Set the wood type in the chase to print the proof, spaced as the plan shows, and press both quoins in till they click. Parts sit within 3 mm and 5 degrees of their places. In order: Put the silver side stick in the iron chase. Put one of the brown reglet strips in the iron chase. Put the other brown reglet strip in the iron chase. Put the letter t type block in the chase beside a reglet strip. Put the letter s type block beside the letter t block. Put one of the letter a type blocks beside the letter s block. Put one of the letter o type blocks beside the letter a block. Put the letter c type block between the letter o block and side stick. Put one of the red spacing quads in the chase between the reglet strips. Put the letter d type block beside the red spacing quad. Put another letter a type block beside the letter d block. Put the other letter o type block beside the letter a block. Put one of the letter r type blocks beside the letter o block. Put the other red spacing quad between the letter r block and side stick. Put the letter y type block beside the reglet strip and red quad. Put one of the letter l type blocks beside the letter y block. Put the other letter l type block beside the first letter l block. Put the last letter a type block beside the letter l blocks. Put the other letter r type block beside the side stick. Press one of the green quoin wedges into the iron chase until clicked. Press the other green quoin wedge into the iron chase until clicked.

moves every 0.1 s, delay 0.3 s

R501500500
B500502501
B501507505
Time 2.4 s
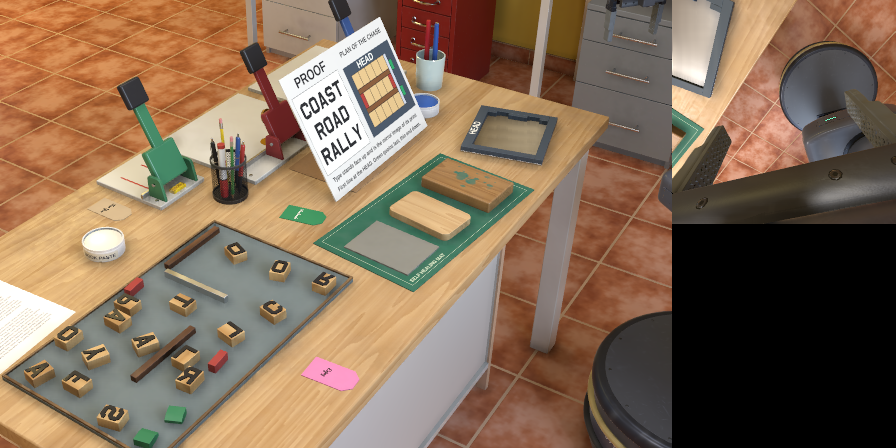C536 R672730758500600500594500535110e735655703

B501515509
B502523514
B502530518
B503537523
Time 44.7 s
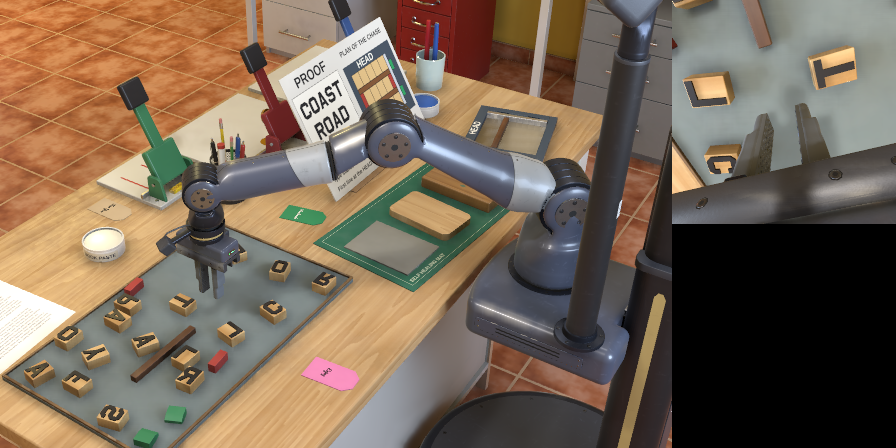C536 R445788595500600500416500555024e527707606

B500539500
B499545500
B499541500
B500529500
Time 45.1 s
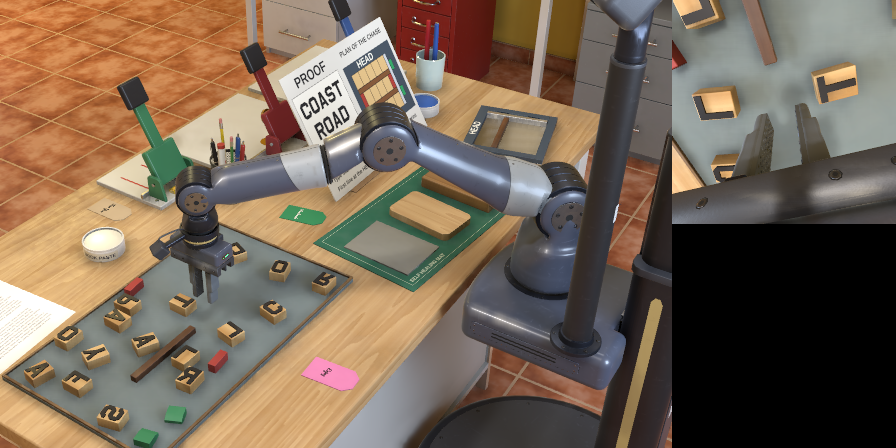C536 R440788587500600500416500555024e522708598

hold
hold
hold
hold
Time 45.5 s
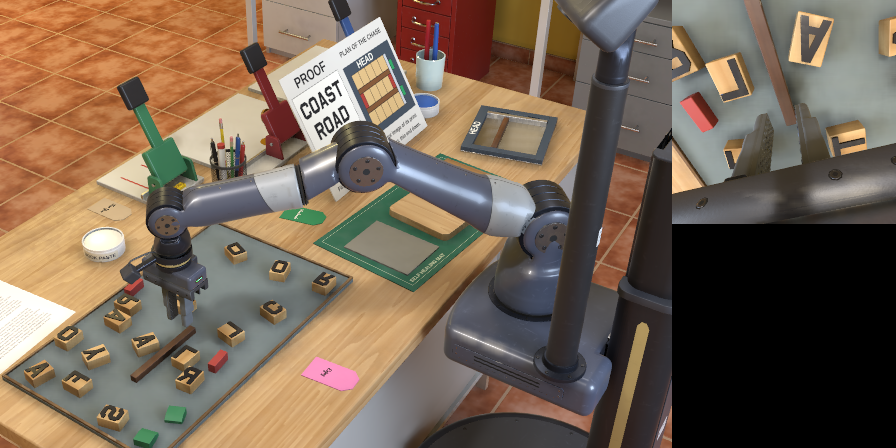C536 R433788576500600500416500555024e515707588

hold
hold
hold
R499502497500500500497
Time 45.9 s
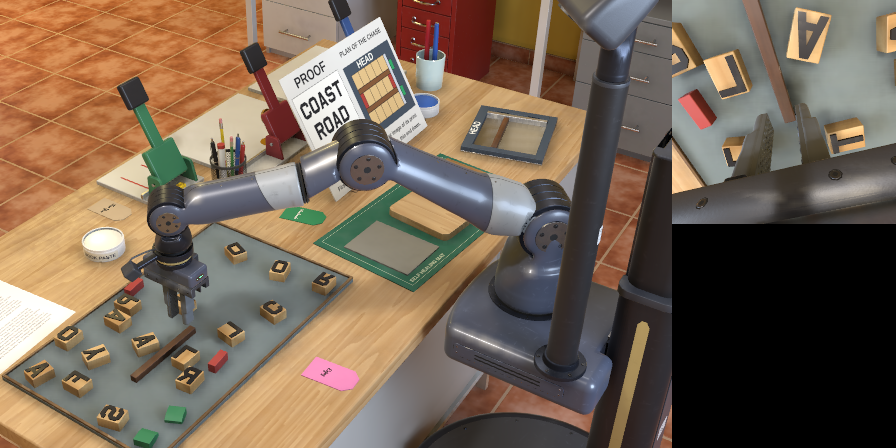C536 R433788576500600500416500555024e515707588

R498506495500500500497
R498509494
R498508496
R499510497
R500510499
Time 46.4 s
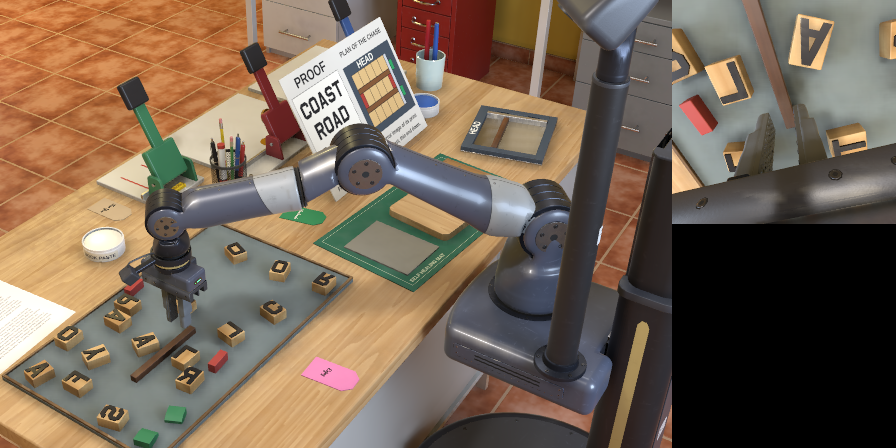C536 R433790575500600500416500555021e514710587

R501510500
R501510501
R501509500
R501507500
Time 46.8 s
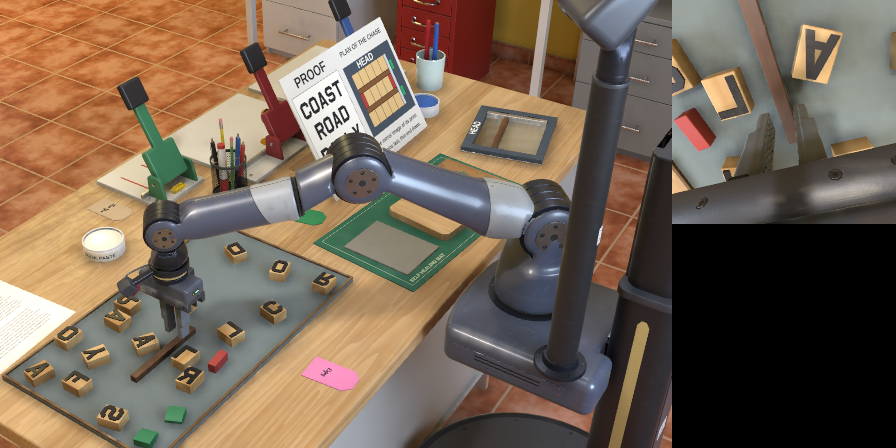C536 R432795574500600500416500555021e513713586

R501504500
R501503501
hold
hold
